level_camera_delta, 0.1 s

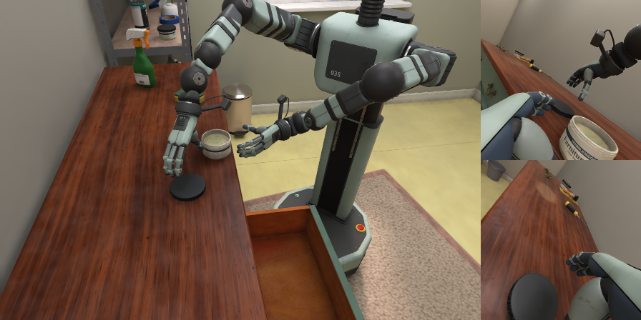R -127 507 591, 8 99 -10, -39 -7 -92, 81, tips 12 -22 97, 18 101 97, 3 101 98, -10 102 95. L 1 535 735, -98 14 11, 13 10 99, 81, tips 13 23 96, 18 -102 96, 3 -102 98, -11 -103 94. Camera 1550, 0 65 76, 100 0 0

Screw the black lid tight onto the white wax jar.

R495504486506493507500t500500500i500500500m500500500r500500500 L497501499500500500500t500500500i500500500m500499500r500499500
